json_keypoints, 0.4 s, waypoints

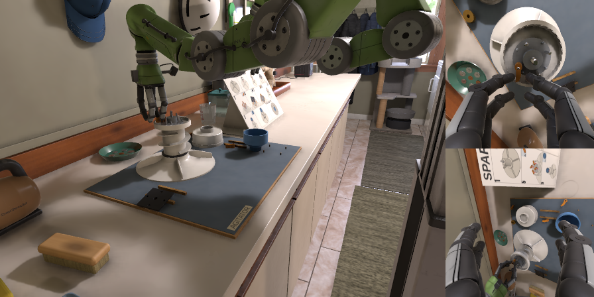R 488 -288 1225, 47 0 -88, -88 1 -47, 126, tips 18 -74 147, 18 74 147, -18 74 147, -18 -74 147. L 626 13 1088, 0 0 -100, -89 46 0, 16, tips 19 16 146, 18 -16 146, -18 -16 146, -18 16 146. Base. Camera 50 659 1299, 44 -82 -36, -89 -46 -3
{"right": {"points": [431.5, -288.5, 1331.2, 552.3, -288.8, 1259.5, 423.3, -288.0, 1190.9], "thumb": [18.4, -73.9, 146.7], "index": [18.4, 73.7, 146.7], "middle": [-18.4, 73.7, 146.7], "ring": [-18.4, -73.7, 146.7]}, "left": {"points": [625.5, 13.1, 1208.1, 609.5, 21.8, 1088.1, 641.8, 5.1, 1088.1], "thumb": [18.9, 16.4, 146.4], "index": [18.4, -16.1, 146.2], "middle": [-18.4, -16.5, 146.4], "ring": [-18.4, 16.0, 146.4]}, "base": [0.0, 0.0, 0.000]}

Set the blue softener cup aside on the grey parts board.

{"right": {"points": [431.4, -288.5, 1331.1, 552.2, -288.8, 1259.6, 423.3, -287.9, 1190.9], "thumb": [18.4, -73.8, 146.7], "index": [18.4, 73.6, 146.7], "middle": [-18.4, 73.6, 146.7]}, "left": {"points": [625.9, 13.1, 1241.4, 609.6, 21.9, 1121.4, 642.4, 5.0, 1121.3], "thumb": [18.9, 15.8, 146.4], "index": [18.4, -15.9, 146.2], "middle": [-18.4, -16.8, 146.3], "ring": [-18.4, 16.3, 146.5]}, "base": [0.1, 0.0, 0.000]}
